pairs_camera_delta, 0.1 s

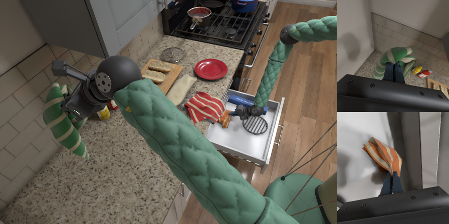R 468 18 1636, -65 15 74, -61 -69 -39, 4. L -257 -18 545, -78 23 59, 23 -76 61, 4. Base. Camera 1366, -8 -64 -76

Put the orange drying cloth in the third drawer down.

R: position x=+5 y=+0 z=+3 rotation rx=-0.7 ry=+0.9 rz=-0.7 grip=-3 | L: position x=+0 y=+0 z=+0 rotation rx=+0.0 ry=+0.0 rz=+0.1 grip=-3 | base forward=+0 left=+0 turn_left=+0.0
